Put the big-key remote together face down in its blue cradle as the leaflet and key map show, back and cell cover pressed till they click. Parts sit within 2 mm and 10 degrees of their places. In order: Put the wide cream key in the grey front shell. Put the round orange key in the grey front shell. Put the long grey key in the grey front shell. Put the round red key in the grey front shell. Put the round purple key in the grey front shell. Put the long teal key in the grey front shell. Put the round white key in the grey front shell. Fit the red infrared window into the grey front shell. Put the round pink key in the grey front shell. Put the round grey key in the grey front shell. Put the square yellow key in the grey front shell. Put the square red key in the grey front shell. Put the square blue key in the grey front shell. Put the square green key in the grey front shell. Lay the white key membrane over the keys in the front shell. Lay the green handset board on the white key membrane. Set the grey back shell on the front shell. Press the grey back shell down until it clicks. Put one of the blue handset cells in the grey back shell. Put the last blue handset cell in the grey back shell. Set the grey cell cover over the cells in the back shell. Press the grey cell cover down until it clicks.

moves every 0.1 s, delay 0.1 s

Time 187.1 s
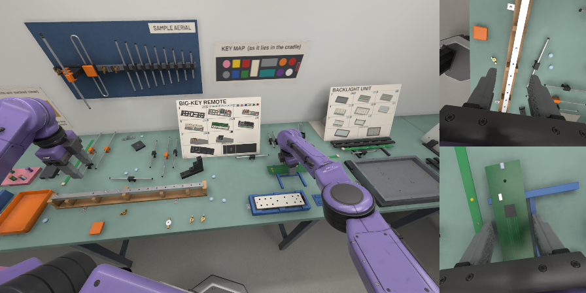C546 R591664372529596503509500400054e575589289 L390610331500600500491500600050e373587256 E514546

R500500500500500500495
hold
hold
hold
R500493499
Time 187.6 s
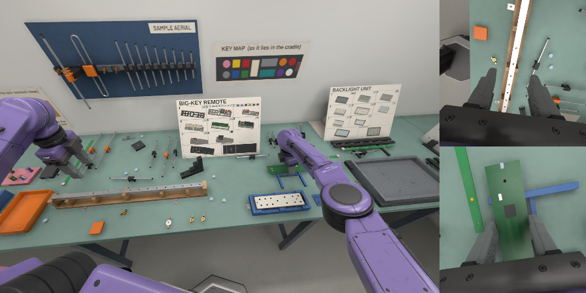C546 R591664372529596503509500400049e575589289 L390610331500600500491500600050e373587256 E514546

R500485500
R500474500
R499469498
R492471489
R483478477e540469490
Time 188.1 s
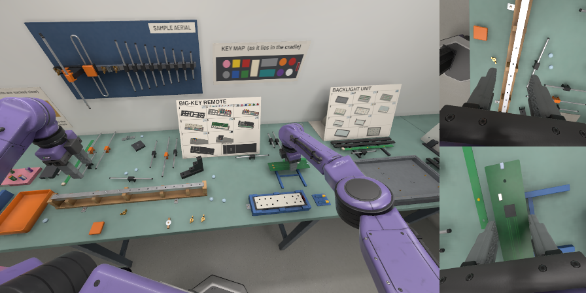C546 R591656372530595503509500400049e580583289 L390610331500600500491500600050e373587256 E514546

R473483463e543468486
R467485454
R463490449
R462497448
R464504451e514485491
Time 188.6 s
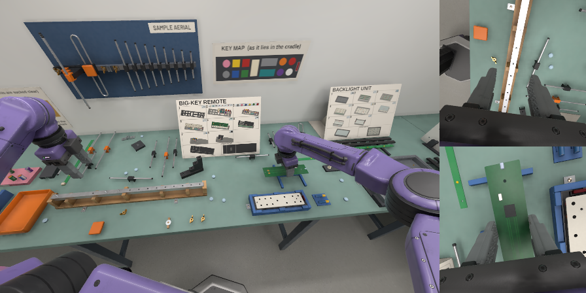C546 R579649356530595504509501400049e596569284 L390610331500600500491500600050e373587256 E514546

R468507457
R475508465
R481507474
R489505484
R494502493
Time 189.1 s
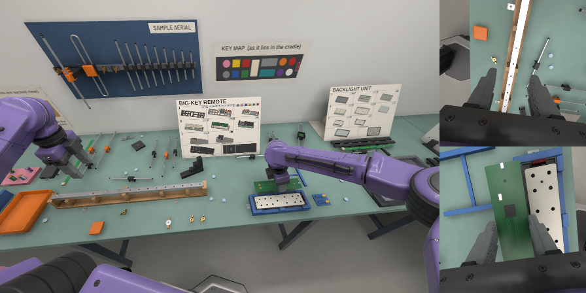C546 R568652341530595503509501400049e600564281 L390610331500600500491500600050e373587256 E514546

hold
hold
hold
R501500494
R501500488
R502502481
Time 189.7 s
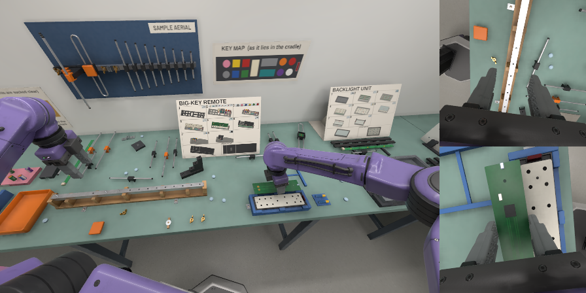C546 R566652339529596503509500400049e600564281 L390610331500600500491500600050e373587256 E514546

R502503477499500500500e512498492
R503505475
R502506477
R502506481
R501506487
